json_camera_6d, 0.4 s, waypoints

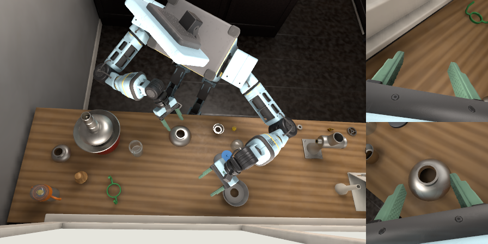R -41 5 1187, 41 74 53, -73 62 -30, 75. L 103 266 1013, -68 61 42, -56 -79 24, 75. Base. Camera 2013, 9 -36 -93
{"right": {"position": [-0.041, 0.005, 1.187], "rotation": [0.547, 0.262, -0.795, -0.728, 0.618, -0.298], "gripper": 0.075}, "left": {"position": [0.103, 0.266, 1.013], "rotation": [-0.480, 0.069, -0.875, -0.559, -0.792, 0.244], "gripper": 0.075}, "base": [0.000, 0.000, 0.000]}

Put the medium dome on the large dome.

{"right": {"position": [-0.011, 0.059, 1.230], "rotation": [0.547, 0.262, -0.795, -0.728, 0.617, -0.298], "gripper": 0.075}, "left": {"position": [0.103, 0.265, 1.014], "rotation": [-0.480, 0.069, -0.874, -0.559, -0.792, 0.244], "gripper": 0.075}, "base": [0.000, 0.000, 0.000]}
